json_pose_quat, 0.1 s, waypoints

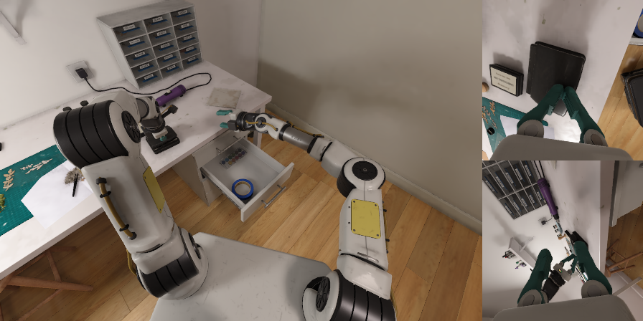R 566 222 454, 30 90 -32, -21 -26 -94, 35. L 464 439 411, 29 20 -94, -60 -73 -33, 0. Camera 11 15 957, 59 14 -79, 23 -97 0
{"right": {"position": [0.566, 0.222, 0.454], "rotation": [0.581, -0.792, 0.178, -0.059], "gripper": 0.035}, "left": {"position": [0.464, 0.439, 0.411], "rotation": [0.143, -0.923, 0.342, -0.101], "gripper": 0.000}}

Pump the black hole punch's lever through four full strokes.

{"right": {"position": [0.569, 0.225, 0.452], "rotation": [0.579, -0.793, 0.179, -0.058]}, "left": {"position": [0.470, 0.446, 0.436], "rotation": [0.139, -0.924, 0.343, -0.099]}}
